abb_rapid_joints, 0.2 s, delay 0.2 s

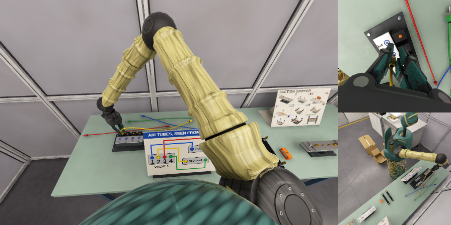R joints 114 6 33 93 128 45 34, 732 -8 128, -9 -5 -99, 37 -93 1, 16. Torso joints 845. Base. Head -30 46. Camera 120 -40 835, 60 -35 -72, -50 -87 0
MoveAbsJ [113.5,6.2,33.2,93.2,127.7,45.4,33.5], vmax, fine, tool0;
g_MoveTo 15.5;
Set_torso [845.0];
Set_base [0.0,0.0,0.0];
Set_head [-30.1,46.0];

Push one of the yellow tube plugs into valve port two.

MoveAbsJ [109.9,6.1,34.8,88.6,133.7,54.3,32.2], vmax, fine, tool0;
g_MoveTo 0.0;
Set_base [-0.1,0.0,0.0];
